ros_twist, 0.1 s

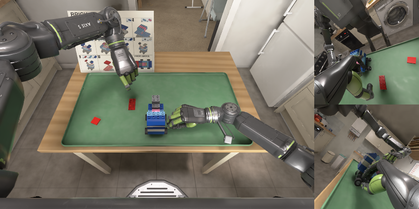R 368 -62 50, -1 69 -72, -2 72 69, 12, tips 15 33 125, 24 60 125, 6 61 126, -10 40 66, -21 39 59. L 502 126 158, 0 -2 -100, 91 42 -1, 34, tips 15 -13 111, 16 -80 112, 6 -43 74, -10 -40 66, -22 -39 59. Base. Head 0 55. Camera 96 -1 594, 57 0 -82, 0 -100 0

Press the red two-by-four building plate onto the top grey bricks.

right_twist: {linear: {x: 0.000, y: 0.000, z: 0.000}, angular: {x: 0.00, y: 0.00, z: 0.00}}
right_gripper: {position: 0.012}
right_thumb: {thumb_x: 0.000, thumb_y: 0.000, thumb_z: 0.000}
right_index: {index_x: 0.000, index_y: 0.000, index_z: 0.000}
right_middle: {middle_x: 0.000, middle_y: 0.000, middle_z: 0.000}
right_ring: {ring_x: 0.000, ring_y: 0.000, ring_z: 0.000}
right_little: {little_x: 0.000, little_y: 0.000, little_z: 0.000}
left_twist: {linear: {x: 0.005, y: 0.004, z: -0.214}, angular: {x: 0.03, y: 0.01, z: -0.95}}
left_gripper: {position: 0.035}
left_thumb: {thumb_x: 0.000, thumb_y: 0.000, thumb_z: 0.000}
left_index: {index_x: 0.000, index_y: 0.000, index_z: 0.000}
left_middle: {middle_x: 0.000, middle_y: 0.000, middle_z: 0.000}
left_ring: {ring_x: 0.000, ring_y: 0.000, ring_z: 0.000}
left_little: {little_x: 0.000, little_y: 0.000, little_z: 0.000}
cmd_vel: {linear: {x: 0.000, y: 0.000}, angular: {z: 0.00}}
head: {pan: 0.00, tilt: 0.00}
